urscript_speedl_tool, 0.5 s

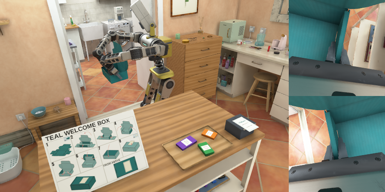R -348 672 1736, 49 84 25, 45 0 -89, 9. L -247 672 1523, 48 84 24, 46 0 -89, 9. Base. Camera 800, -3 49 87, 100 6 0

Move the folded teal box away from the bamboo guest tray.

speedl(in_tool([0.000, 0.000, 0.000, 0.00, 0.00, 0.00]), a=5) # right
rq_move(255) # right
speedl(in_tool([0.000, 0.000, 0.000, 0.00, 0.00, 0.00]), a=5) # left
rq_move(255) # left
set_base([-0.306, 0.050, -0.643])
